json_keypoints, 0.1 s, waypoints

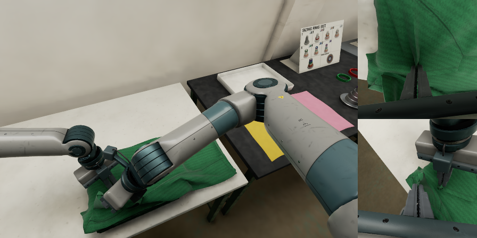R 298 210 185, -6 59 -81, 84 -41 -36, 3. L 373 233 82, -15 -17 -97, 72 -69 0, 4. Base. Head 0 48. Camera 134 2 736, 67 0 -75, 0 -100 0
{"right": {"points": [305.5, 140.0, 282.3, 288.2, 215.1, 189.6, 307.4, 205.8, 181.3]}, "left": {"points": [390.8, 252.8, 198.5, 381.2, 224.5, 81.7, 363.8, 241.0, 81.6]}, "base": [0.0, 0.0, 0.000], "head": [0.001, 0.838]}

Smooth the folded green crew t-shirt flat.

{"right": {"points": [305.6, 140.9, 282.3, 289.4, 215.1, 188.8, 307.1, 206.4, 181.2]}, "left": {"points": [391.9, 253.4, 198.3, 393.7, 212.6, 81.7, 351.5, 252.8, 81.6]}, "base": [0.3, -0.7, 0.000], "head": [-0.007, 0.844]}
